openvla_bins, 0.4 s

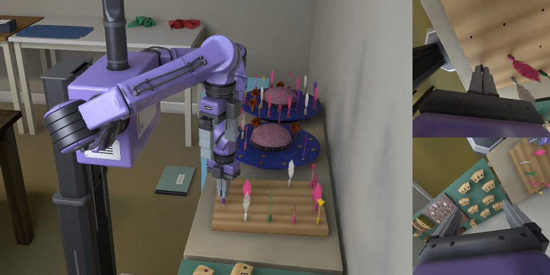R 30 15 1132, 0 89 45, 54 -38 75, 94. L 56 180 1608, 0 89 45, 82 26 -51, 6. Base. Camera 965, 0 -89 -45

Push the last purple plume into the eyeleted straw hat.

128 128 128 128 128 128 255 150 89 152 128 136 132 0 128 128 128
